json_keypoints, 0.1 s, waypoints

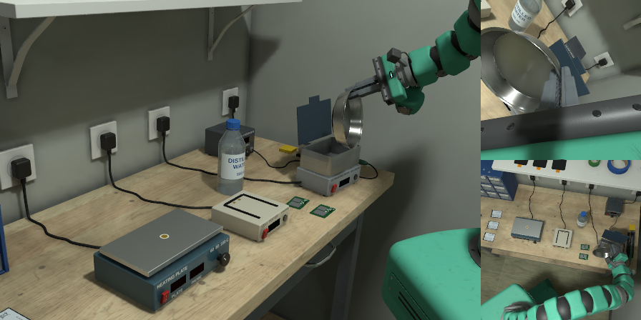R 686 24 1118, 46 76 -47, 62 11 78, 5. Camera -471 521 1402, 91 -18 -36, -17 -98 5
{"arm": {"points": [631.5, -67.2, 1173.8, 678.5, 22.4, 1108.1, 693.8, 24.9, 1127.2]}}

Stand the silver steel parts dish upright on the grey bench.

{"arm": {"points": [604.8, -14.4, 1184.2, 642.6, 72.3, 1109.6, 653.3, 78.8, 1125.2]}}
